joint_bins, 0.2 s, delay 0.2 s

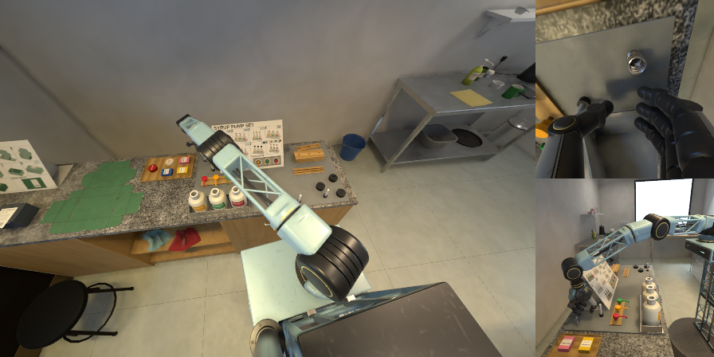R joints -30 82 -15 33 3 75 45, 891 332 51, -5 -26 -96, 94 -34 4, 37, tips 0 -31 176, 30 29 178, 0 29 178, -30 29 178. Torso joints 659. Base. Camera 10 185 941, 56 -15 -81, -26 -97 0

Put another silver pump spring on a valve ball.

129 120 132 133 130 122 119 63 128 128 128 128 128 128 128 128 128 128 128 128 128 128 128 128
